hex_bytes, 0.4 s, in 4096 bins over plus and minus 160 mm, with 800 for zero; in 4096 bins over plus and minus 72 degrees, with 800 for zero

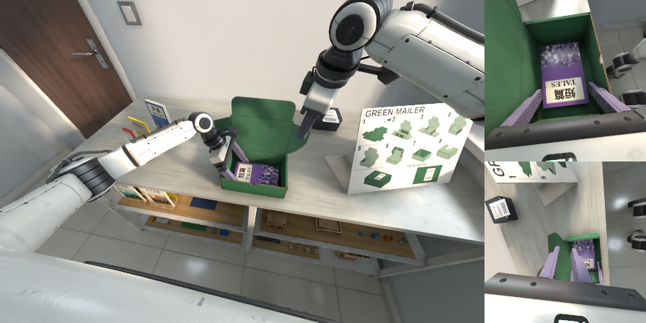R 178 289 373, 5 96 28, -49 26 -83, 30. L 2 514 388, 49 87 -8, -16 0 -99, 118. Base. Head 11 49. Camera 1314, 0 75 66, 100 0 0

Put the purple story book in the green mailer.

800800800800800800C428108057458008008001B8800800800800800
